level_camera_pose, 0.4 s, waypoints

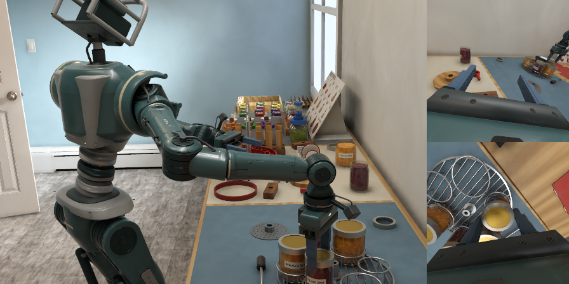R 211 592 1054, 0 100 0, -56 0 -83, 65. L 104 529 1719, 82 9 -57, -57 0 -82, 92. Base. Camera 699, -1 28 96, 100 5 0
R553648513500600500444500417065 L526632680582509443443500418092 B500500500

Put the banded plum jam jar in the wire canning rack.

R553648513500600500444500417076
